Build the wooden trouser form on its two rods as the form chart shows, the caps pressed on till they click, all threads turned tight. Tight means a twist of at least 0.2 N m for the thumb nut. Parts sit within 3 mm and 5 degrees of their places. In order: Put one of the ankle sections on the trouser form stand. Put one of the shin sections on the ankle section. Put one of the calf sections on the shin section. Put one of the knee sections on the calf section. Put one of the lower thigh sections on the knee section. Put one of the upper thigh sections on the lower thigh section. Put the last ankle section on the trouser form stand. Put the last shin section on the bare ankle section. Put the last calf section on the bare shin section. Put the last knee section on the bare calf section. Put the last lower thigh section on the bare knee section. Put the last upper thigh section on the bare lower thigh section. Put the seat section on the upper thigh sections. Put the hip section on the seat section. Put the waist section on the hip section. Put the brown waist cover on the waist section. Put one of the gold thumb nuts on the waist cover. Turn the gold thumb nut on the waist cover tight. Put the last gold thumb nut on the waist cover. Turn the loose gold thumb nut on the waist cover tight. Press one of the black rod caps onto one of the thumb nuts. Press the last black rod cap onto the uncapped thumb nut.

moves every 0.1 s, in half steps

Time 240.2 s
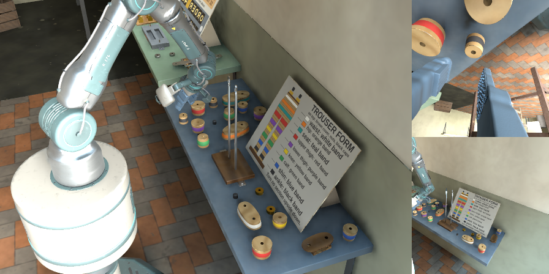C536 R467739620458584534430494429043e450606561

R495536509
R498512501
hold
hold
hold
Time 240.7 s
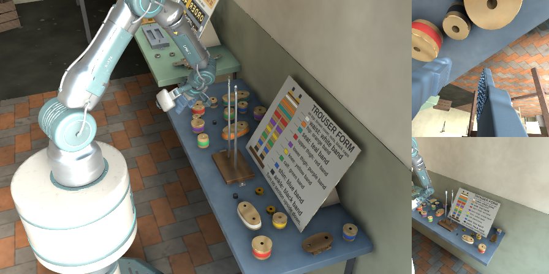C536 R466743621458584535430495429043e453609563

hold
hold
R498496496
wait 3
R511488500500524500500
R523476503500550500500
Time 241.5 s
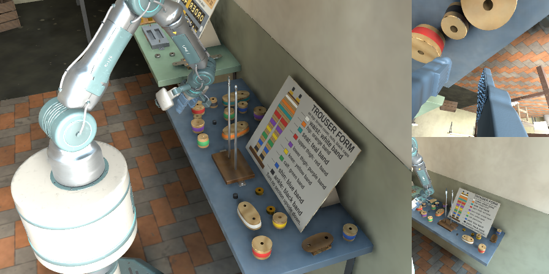C536 R468741621462584539422494437043e452608562

R536466502500574500500
R544464500500586500500
R546472499502588499500
R541490499502578499500
R527522501500548500500
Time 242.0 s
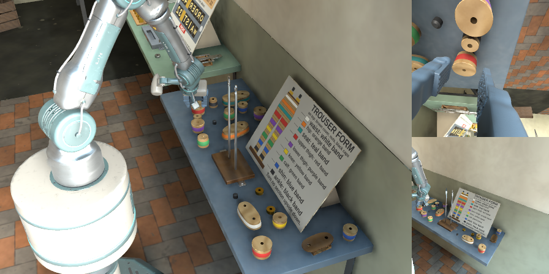C536 R479736621497584555400494504043e444599555

R512544503500520500500
R503536503
hold
hold
hold
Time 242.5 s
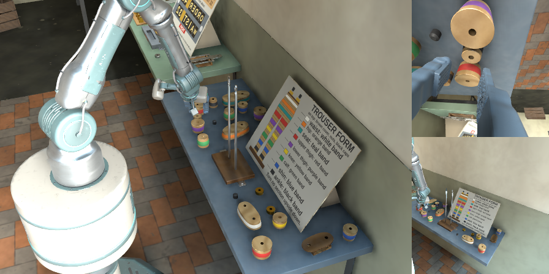C536 R480742621500584555400494508043e447603558

hold
R498514501
R498530501
R499542503500502500500
R502540504
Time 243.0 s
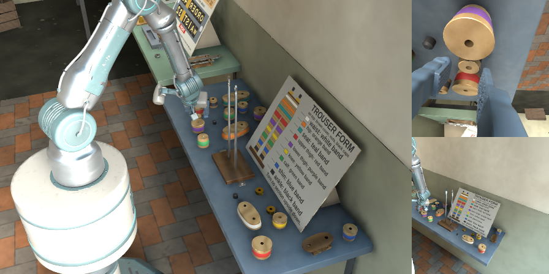C536 R480749622500584554401494508043e450606562

R501532502
R500522500
hold
R499502498
hold
hold
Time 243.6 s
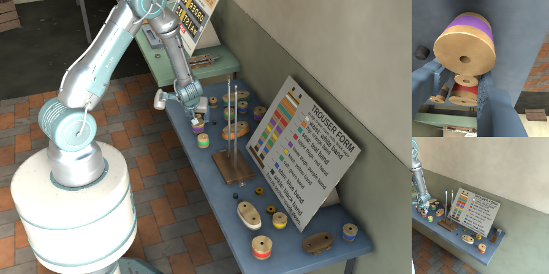C536 R480754623500584554401494509043e453610565

R499496498500500500483
hold
hold
hold
R499494498
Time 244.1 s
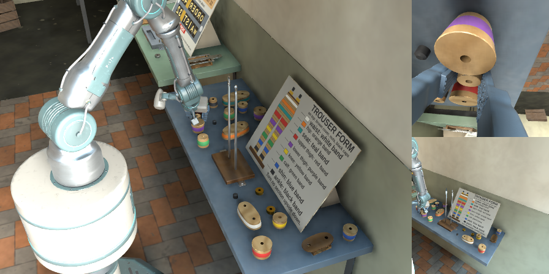C536 R480753623500584554401494509032e453610564

R499470498500500500492
R498442496
R502418484
R507406466
R515404441
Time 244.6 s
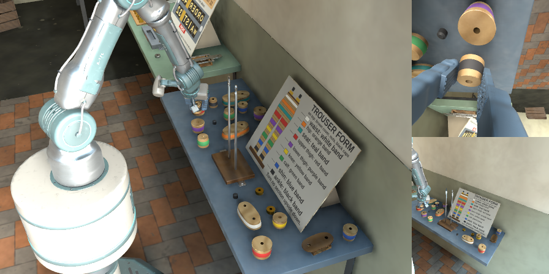C536 R481735618500584555401495509032e445600555

R520408421
R519410409
R515410406
R511410406
R506412405
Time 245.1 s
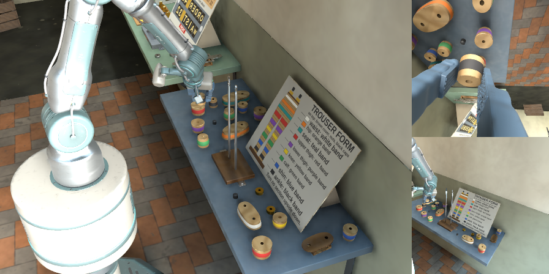C536 R486712595500583555401495509032e430587534

R502412405
R499414404
R504412404
R511412407
R525410412
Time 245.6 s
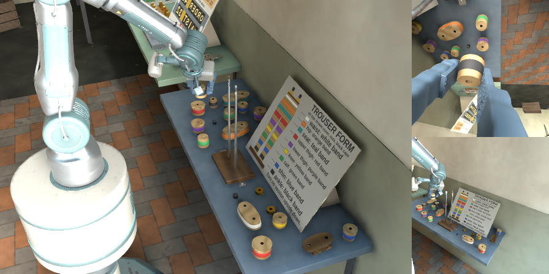C536 R487689570500583555401495509032e411581521

R534410415
R545410419
R554414426
R566424438
R576440453
